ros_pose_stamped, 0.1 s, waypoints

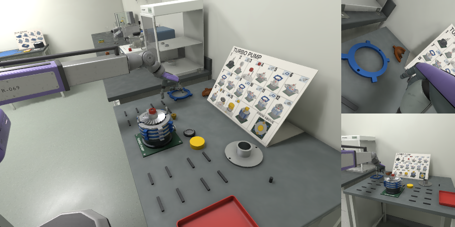R 849 -11 74, -5 -11 -99, 97 -24 -2, 64, tips 15 -10 122, 16 103 119, 7 36 87, -8 32 78, -18 32 70. Base. Camera 401 -760 516, 41 73 -54, 83 -54 -11
pose: {position: {x: 0.8491, y: -0.0110, z: 0.0742}, orientation: {x: 0.784, y: 0.617, z: -0.052, w: 0.027}}
gripper: {position: 0.0641}
thumb: {thumb_x: 0.0150, thumb_y: -0.0095, thumb_z: 0.1220}
index: {index_x: 0.0158, index_y: 0.1031, index_z: 0.1187}
middle: {middle_x: 0.0065, middle_y: 0.0360, middle_z: 0.0868}
ring: {ring_x: -0.0084, ring_y: 0.0318, ring_z: 0.0784}
little: {little_x: -0.0180, little_y: 0.0322, little_z: 0.0704}
base: {forward: 0.0000, left: 0.0000, turn_left: 0.000}

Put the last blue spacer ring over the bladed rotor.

pose: {position: {x: 0.9146, y: 0.0204, z: 0.0512}, orientation: {x: 0.785, y: 0.618, z: -0.035, w: 0.013}}
gripper: {position: 0.0646}
thumb: {thumb_x: 0.0150, thumb_y: -0.0100, thumb_z: 0.1218}
index: {index_x: 0.0160, index_y: 0.1038, index_z: 0.1183}
middle: {middle_x: 0.0064, middle_y: 0.0357, middle_z: 0.0860}
ring: {ring_x: -0.0084, ring_y: 0.0311, ring_z: 0.0767}
little: {little_x: -0.0176, little_y: 0.0319, little_z: 0.0703}
base: {forward: -0.0001, left: 0.0006, turn_left: 0.000}
